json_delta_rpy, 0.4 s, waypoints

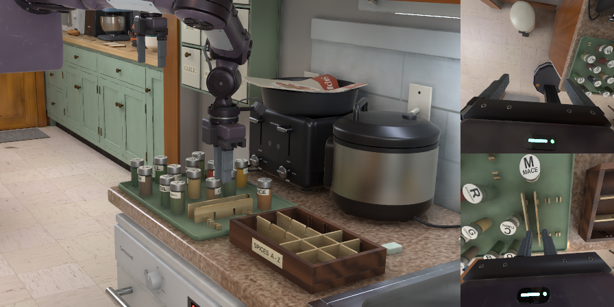R 416 -272 102, 0 0 -100, -5 -100 0, 19. L 510 242 291, 0 0 -100, 0 -100 0, 110. Base. Camera -370 -1468 527, 54 80 -25, 83 -55 1

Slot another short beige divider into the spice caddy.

{"right": {"position": {"x": -0.1, "y": -1.4, "z": -70.1}, "rotation": {"roll": 0.0, "pitch": 0.0, "yaw": 0.3}}, "left": {"position": {"x": -0.3, "y": -0.1, "z": 0.1}, "rotation": {"roll": 0.0, "pitch": -0.1, "yaw": 0.0}}, "base": {"forward": -0.2, "left": -0.1, "turn_left": 0.0}}
